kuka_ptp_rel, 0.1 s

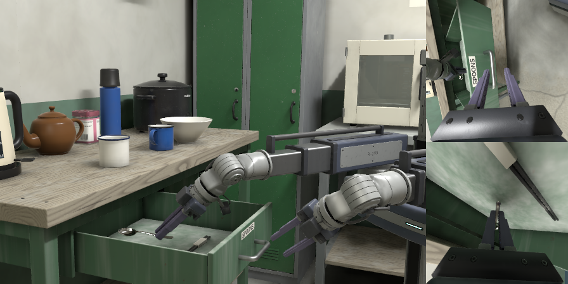R joints -13 81 91 -35 -59 27, 752 -133 714, 60 -37 -71, 19 93 -32, 7. L joints 11 2 10 49 -81 23, 527 79 730, 30 -71 -64, -48 47 -74, 34. Torso joints 393. Camera 1054 988 1122, -36 -92 -15, -93 36 1

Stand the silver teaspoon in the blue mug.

R: PTP_REL {A1 -0.35, A2 -3.0, A3 -3.0, A4 -2.26, A5 0.11, A6 -2.05}
R: GRIP(0.0)
